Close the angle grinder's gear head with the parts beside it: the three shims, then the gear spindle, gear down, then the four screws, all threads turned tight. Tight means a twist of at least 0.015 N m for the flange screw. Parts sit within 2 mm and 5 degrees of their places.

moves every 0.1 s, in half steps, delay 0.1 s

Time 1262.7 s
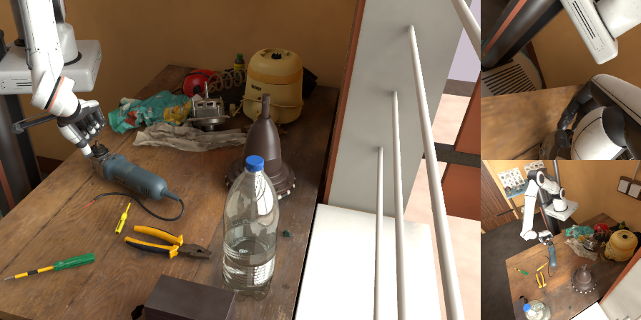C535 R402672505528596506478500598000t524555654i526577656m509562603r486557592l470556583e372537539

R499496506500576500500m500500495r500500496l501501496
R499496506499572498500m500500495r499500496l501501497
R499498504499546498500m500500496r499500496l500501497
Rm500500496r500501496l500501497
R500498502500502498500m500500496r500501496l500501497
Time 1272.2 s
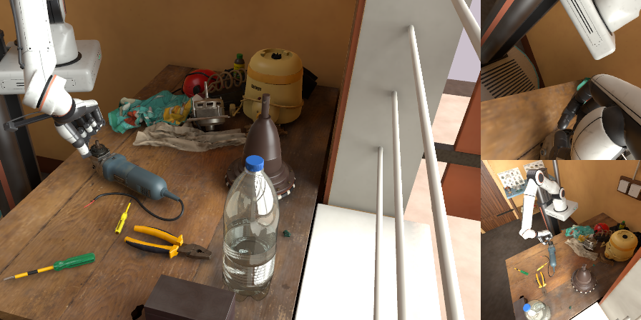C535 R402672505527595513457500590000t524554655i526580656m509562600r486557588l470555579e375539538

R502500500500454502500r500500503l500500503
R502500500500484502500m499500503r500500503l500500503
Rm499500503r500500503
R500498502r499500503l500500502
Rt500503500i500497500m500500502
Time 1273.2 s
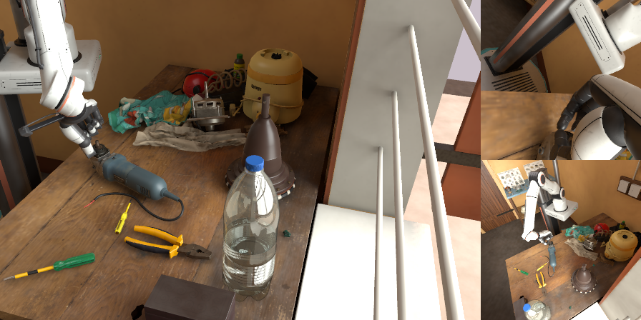C535 R402672505526596511463500593000t524555655i527577657m509562605r486557594l469555584e375539538

R501498504498580500500t501507497i500495497m500500495r500500496l501501496
R499498506499580498500i501495497m500500495r500500496
R501498504499572498500m500500496r500500496l501501496
R500498502500546498500m500500496r500501496
Rm500500496r500501496l501501497
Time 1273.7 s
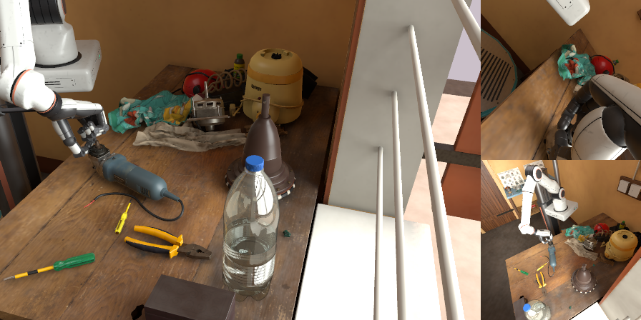C535 R402672504527596492527500596000t524556655i526578656m509562598r486558587l470557578e365532542

R500498502m500500496r500501496l500501497
Rt501505497m500500496r500501496l500501497
Rt501503498i500497499m500500496r500501496l500501497
Ri500498499m500501498r500502498l500501499
Rm500501501r500501501l500500501
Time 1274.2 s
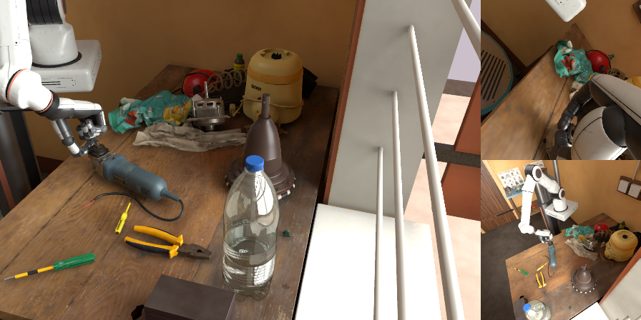C535 R402672504528596492527500596000t524556655i526578657m509563591r486559581l469559574e364532542

Rt500502499m500500502
R501498502500498500500t500501500i500499500m500499500r500499500l501500500
R501498502500492500500t500499500i500501500l500500499
R500498502500464500500t500498500m500500499
R500500500500436500500i500502500r500500499
R501500496500424500500t500498500m500500501r500500501l501500501
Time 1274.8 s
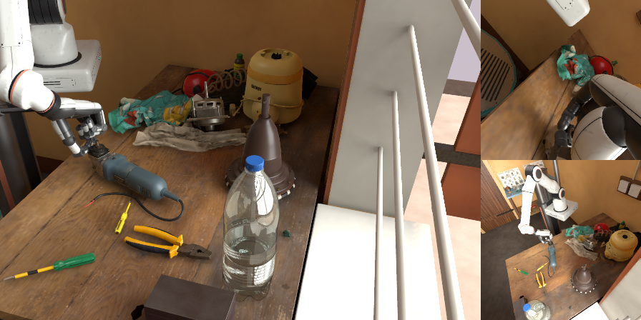C535 R402672505529596498508500600000t524555655i526579657m509562592r486559582l469558574e368535540

R501502496500420500500t500499500m500498505r500498504l501500502
R502500499500420502500m500497506r500496505l502496505
R502500500500424502500m500500508r500499507l501497505
R502500500500452502500m500501506l501498504
Rm499502505r500501505
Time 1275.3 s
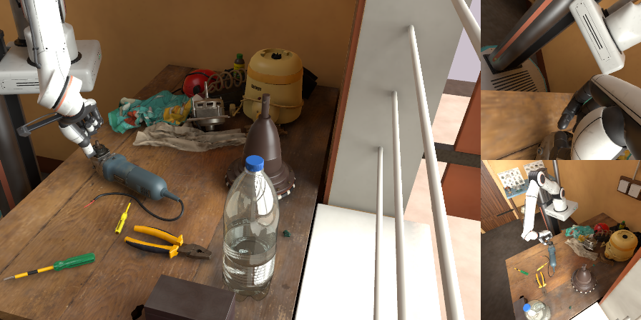C535 R402672505525595517441500581000t524553655i526580657m509560600r486556589l470555580e379540539

Rm499500503l500500503
R500500502500500502500m500501503
Rt500503500i500497500r499501502l500501503
R500498502500502502500t500505500i500495500
R500498502500510500500t500505500i500495500
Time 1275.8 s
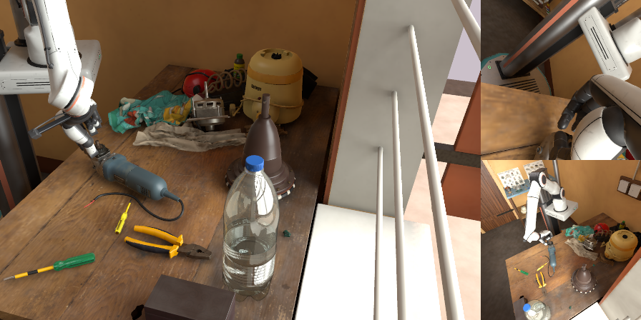C535 R402672505523596518439500580000t524555655i526579657m509562605r486557594l470555584e379540539

R499498504500536500500t500500499i500499499
R499500506500564500500t501502498i501497498m500500499r500500498l500500499
R499500506498576500500t501504497i501495497m500500495r500500496l501500496
R499498504499578498500t501506497i501494497r500500496
R499498504500580498500m500500495r500500496l501501496
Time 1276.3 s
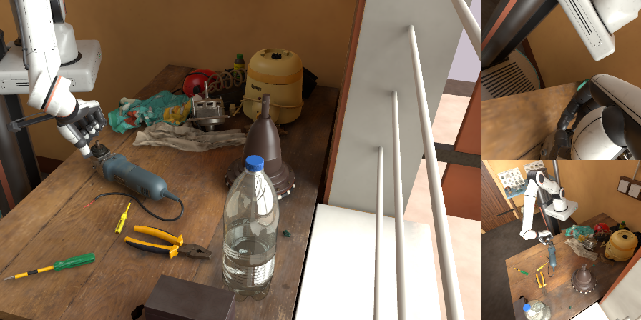C535 R402672505527596504484500599000t524555655i526578657m509562601r486557591l470556582e370536539

R501498504500574498500m500500496r500500496l501501496
R501496502499544498500m500500496r500501496
R500496502499516498500m500500496r500501496l500501497
Rm500500496r500501496l500501497
R500498500m500500496r500501496l500501497
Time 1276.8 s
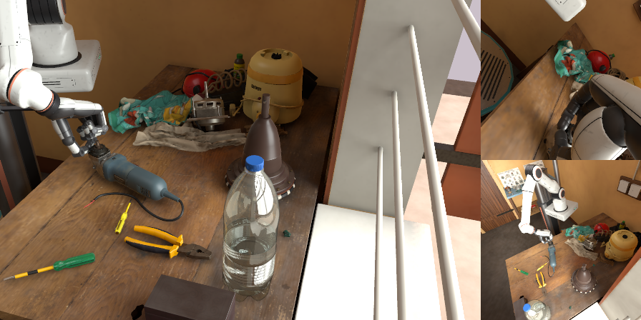C535 R402672505527596492527500596000t524555655i526577657m509562595r486558585l470558576e364532542

Rt501505498i501496498
R502498500500498500500t500502499i500498499m500500501r500500501l500500501
R502498500500490500500t500499500i500501500m500500503r500499503
R502498499500464500500t500498500
R500500498500436500500t500497500i500502500r500500501
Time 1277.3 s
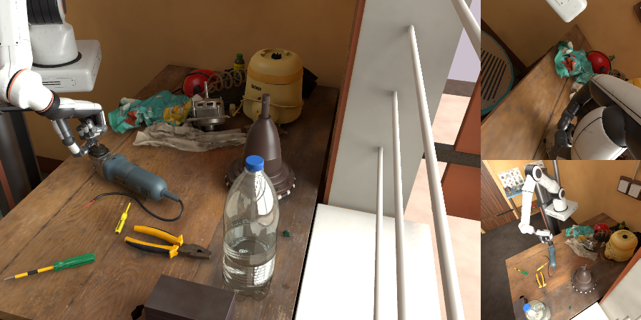C535 R402672505529596494521500598000t524555655i526578657m510562594r486558584l469558576e366533541

R500500498500424500500t500498500i500502500m500500502r500500502l500499502
R500500498500420502500m500498504r500500503
R500500500500418502500m500498505r500498504l500499502
R502502500501424502500m500498505r500498504l500500502
R502502500501456504500m499500503r500500503l501500502
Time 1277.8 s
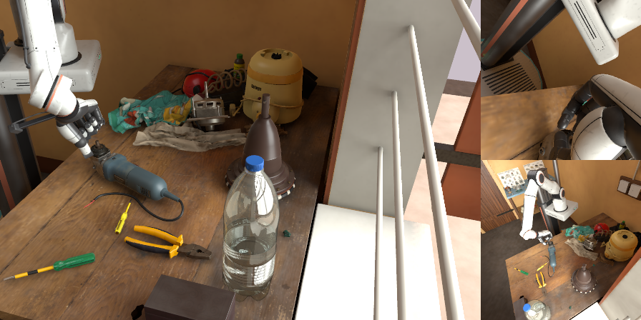C535 R402672505527595514451501587000t524553655i526580657m510560599r486556589l469557578e378539539

R502500500499484504500m499500503r500500503l501500502
Rm500501503l500500502
Rr500501502l500500502
Rt500503500i500497500m500502503r499501502l501499504
R500498502500502500500t500505500i500495500
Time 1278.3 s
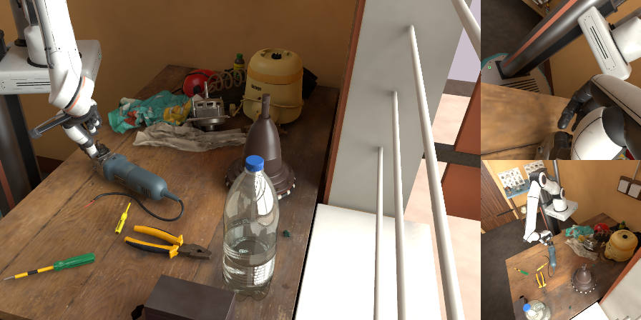C535 R402672505523596517440500580000t524553655i526580657m509560604r486557593l469557582e379540539

R500498502500508500500t500505500i500495500
R499500504500536500500t501500500i500499499
R499500506500564500500t501501498i501497497m500500499r500500499
R499500506498576500500t501504497i501495497m500500496r500500496l500500497
R499498506499578498500t501506497i501494497m500499495l501500496
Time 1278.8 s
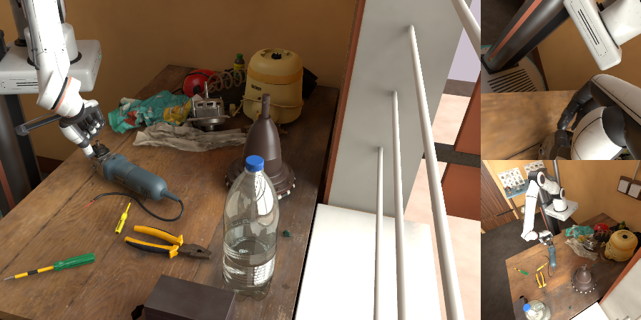C535 R402672505526596509469499595000t524555655i527578657m509562605r486557594l470556584e373538539

R499496506500580498500m500500495r500500496l501501496
R499498504500574498500m500500495r500500496l501501496
R500498502499546498500m500500496r500501496
R500498502499516498500m500500496r500501496l500501497
R500498502m500500496r500501496l500501497
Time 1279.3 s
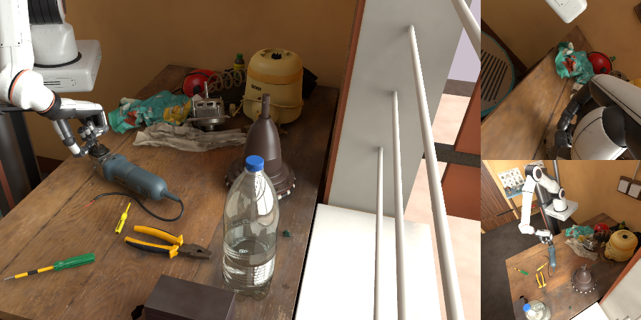C535 R402672505527596492527500596000t524555655i527577657m509561597r486557587l470557578e365532542

Rm500500496r500501496l500501497
Rm500500496r500501496l500501497
Rt501505497i501496498r500501498
R500498502500498500500t500502499i500499499m500500501r500500501l500500501
R500498500500490500500t500499500i500501500m500500503r500499502
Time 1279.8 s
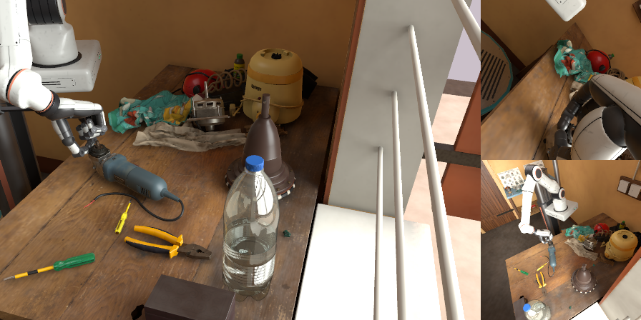C535 R402672505528596492527500596000t524555655i527577657m509562591r486558581l469559573e365532542

R500498500500464500500t500498500r500499502
R500498498500436500500i500502500
R502500499500424500500m500500503r500499503l501498503
R502502499500420502500m500500508r500500506l501498504
R500502498500418502500i499501500m500500509l500499503
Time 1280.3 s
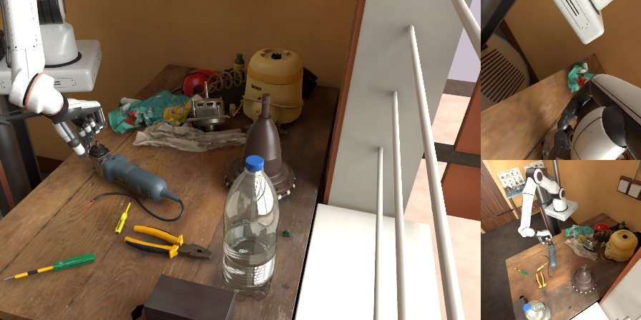C535 R402672505529595506479500598000t524554655i526580657m509561596r486556586l469557577e373538539

R502500499500424502500m500500503r499501505l500500502
R502500500500454502500m499500503r500500503l500500502
Rm499501503r500500503l500500502
R500498500500498502500r500500502l501500502
Rl501499504
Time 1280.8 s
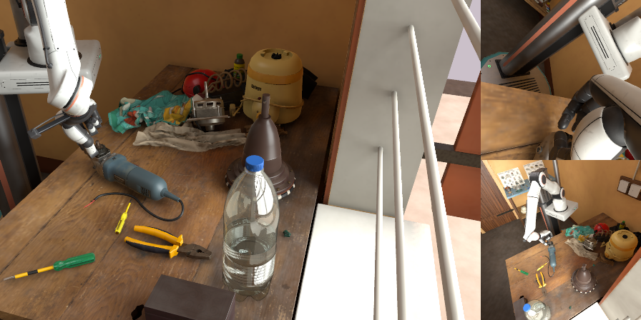C535 R402672505524596517440500580000t524553655i526581657m509562604r486557592l469556581e379540539

Rr500500501
Rt500503500i501497500m500500501
R500500502500502500500t500505500i501495500
R499500504500510500500i501495500m499500501
R499500504500536500500t500500499i500499499
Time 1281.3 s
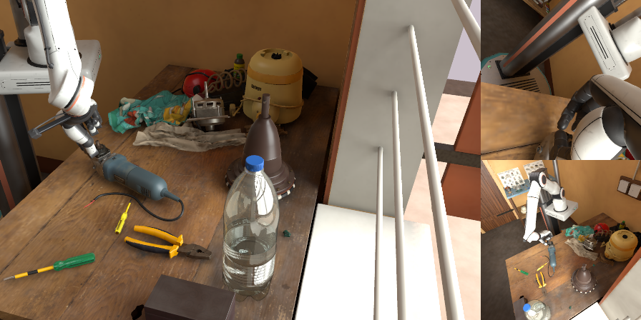C535 R402672505523596517441500581000t524556655i527578657m509562605r486557594l470555584e379540539

R499500506500562500500t501502498i501497498m500500499r500500499l500500499
R499500506500576500500t501505497i501495497m501500495r500500496l501500496
R499498506500580500500t501506497
R499498506499580498500i500495497m501500495r500500496l501501496
R499498504499574498500m500500496r500500496l501501496
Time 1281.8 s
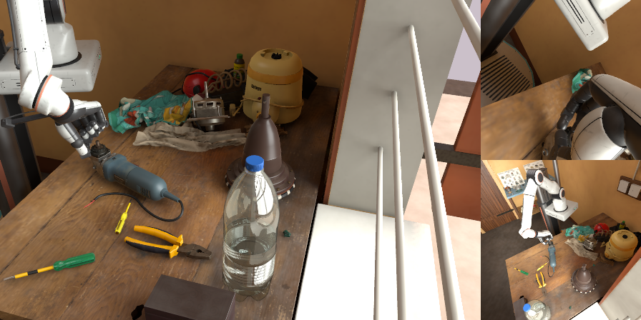C535 R402672505528596501499500600000t524556654i527578656m509562601r486557590l470556581e368535540

R500496502500546498500m500500496r500500496
Rm500500496r500501496l500501497
R500498502499502498500m500500496r500501496l500501497
Rm500500496r499501496l500501497
Rm500500496r499501496l500501497
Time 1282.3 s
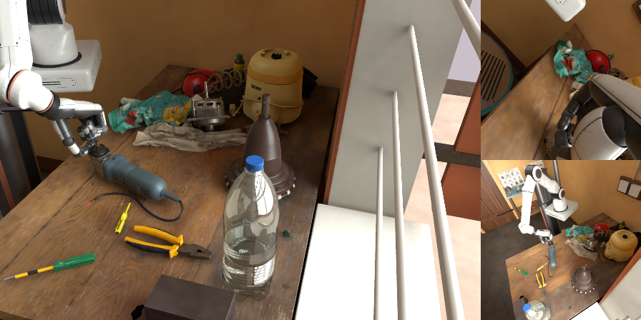C535 R402672505528596492527500596000t524556655i526578656m509562594r487557584l470558575e364532542

Rt501505498i501496498r500501498
R502498500500498500500t500502499i500499499m500500501r500500501l500500501
R502498500500490500500t500499500i500501500m500500503r500499502
R500498500500464500500t500498500i500501500
R500498500500436500500i500502500
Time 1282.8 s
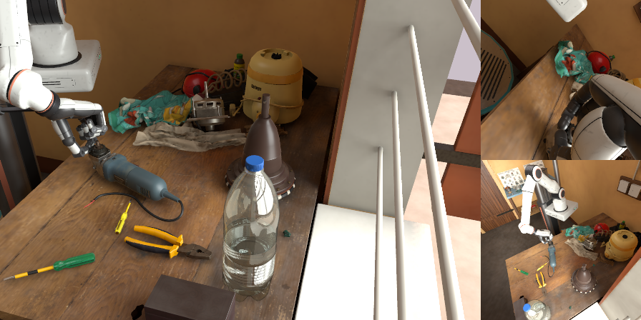C535 R402672504529596494520500598000t524555655i526578656m509562593r486557583l469558575e366534541

R500500498500424500500m500500503r500499503l501498503
R500502498500420502500t500499500m500500507l501498504
R502502499500422502500m500500507r500501506l501497505
R502500499500424502500m500500507r500501505l501498504
R502500500501454504500m500500503r500501505l500500502
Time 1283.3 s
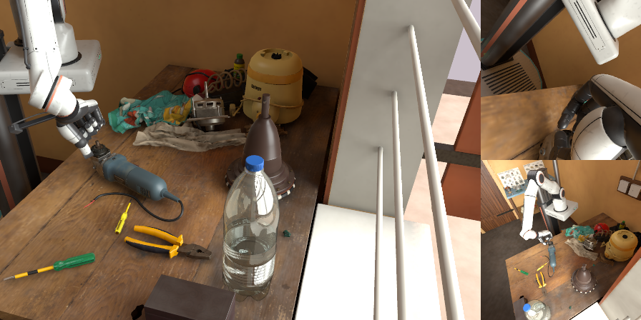C535 R402672505527595514451501587000t524554655i526580656m509562601r486557588l470555580e378539539

R501500502501484504500m500500503r500500503l500500502
Rr500500503l500500502
R500498502l501500502
Rl500501502
Rt501503500i500498500m499500501
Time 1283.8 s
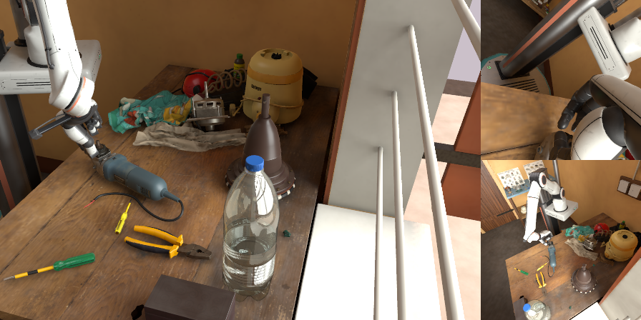C535 R402672505523596518439499580000t524553655i526580656m509561605r486557593l470555584e379540539

R500500502498502500500t500505500i500496500
R500500502498510500500i500496500
R497498503500536500500t500499500i500495500
R499500506500562500500t500501499i500498499m500501500
R499500504500576498500t501504497i501497497m500501497r499500497l501500497
